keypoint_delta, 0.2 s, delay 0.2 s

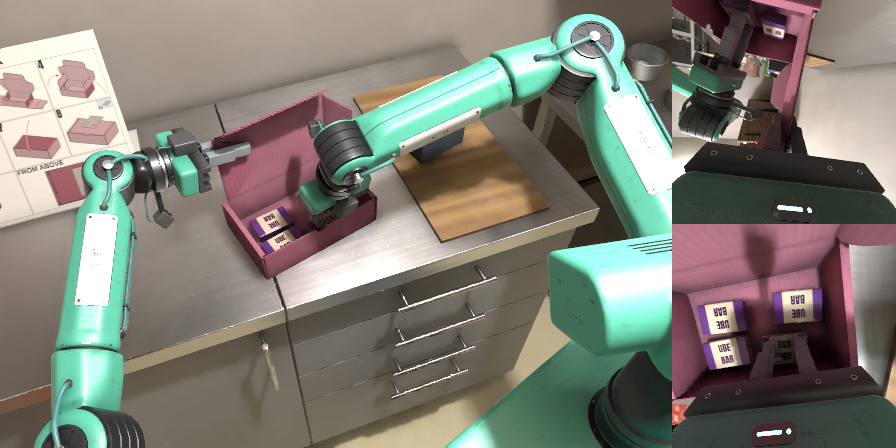R -46 750 654, -16 95 26, 83 -1 56, 30. L -181 611 686, 84 18 52, -53 0 85, 9. Base. Camera 786, -3 76 64, 100 4 0

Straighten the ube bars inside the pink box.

R490490521515500511488500493 L499500501505500491496500506 B500500500
